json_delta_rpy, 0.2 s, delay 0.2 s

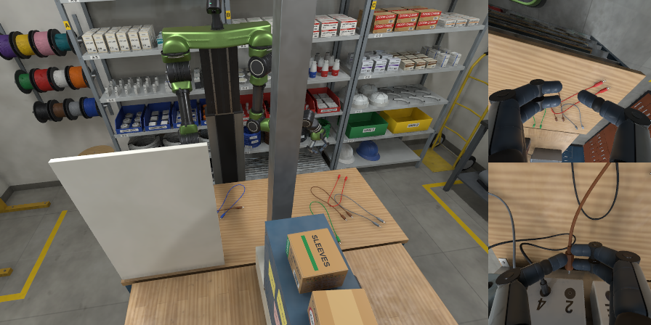R 666 -271 118, 8 -8 -99, -9 99 -9, 5, tips 0 -11 127, 12 10 130, -12 10 131. L 303 518 153, 22 4 -97, -17 99 0, 21, tips 0 20 130, 12 -18 130, -12 -19 130. Base. Camera 1507 -64 1113, -78 9 -63, 14 99 -3

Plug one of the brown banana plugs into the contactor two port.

{"right": {"position": {"x": 4.5, "y": -0.3, "z": -0.4}, "grip": 0.00}}
